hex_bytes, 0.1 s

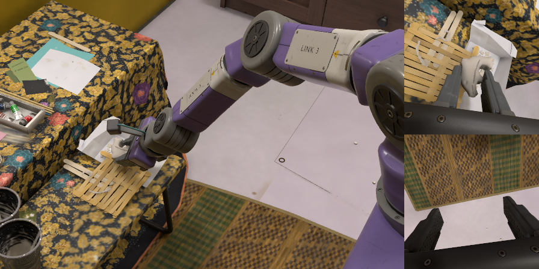R 577 1052 847, 0 100 0, -87 0 50, 94. L -115 1023 1001, -47 75 46, 31 -36 88, 33. Camera 1092, 3 69 72, 100 -4 0

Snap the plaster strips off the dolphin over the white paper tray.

80080080080080080000079687183079779878EBFF
